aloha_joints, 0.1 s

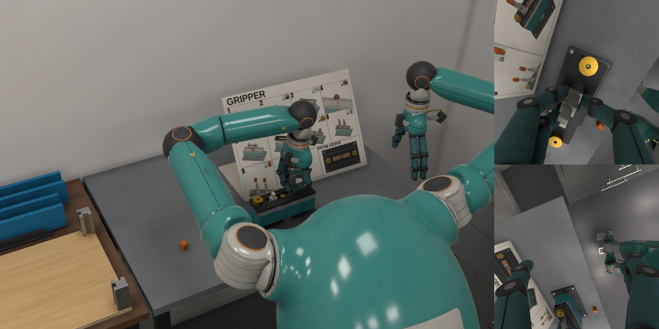R joints 101 109 -38 130 124 -103 -114, 337 -313 188, -1 0 -100, -98 18 1, 126, tips 0 -75 146, 12 74 147, -12 74 147. L joints 128 38 -72 105 -84 94 -59, 436 -36 103, 12 1 -99, -90 -43 -11, 4, tips 0 12 144, 12 -17 148, -12 -1 144. Torso joints 344. Base. Camera -696 543 1060, 76 -30 -57, -37 -93 0
[2.235, 0.669, -1.262, 1.839, -1.462, 1.637, -1.029, 0.03, 0.000, 0.012, 0.144, 0.012, -0.017, 0.148, -0.012, -0.001, 0.144, 1.761, 1.902, -0.656, 2.277, 2.164, -1.799, -1.987, 1.00, 0.000, -0.075, 0.146, 0.012, 0.074, 0.147, -0.012, 0.074, 0.147, 0.344, 0.000, 0.000, 0.000]

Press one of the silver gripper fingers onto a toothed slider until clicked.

[2.237, 0.669, -1.261, 1.838, -1.461, 1.638, -1.028, 0.00, 0.000, 0.007, 0.141, 0.012, -0.010, 0.146, -0.012, 0.002, 0.143, 1.761, 1.903, -0.656, 2.278, 2.164, -1.799, -1.987, 1.00, 0.000, -0.075, 0.146, 0.012, 0.074, 0.147, -0.012, 0.074, 0.147, 0.344, 0.000, 0.000, 0.000]
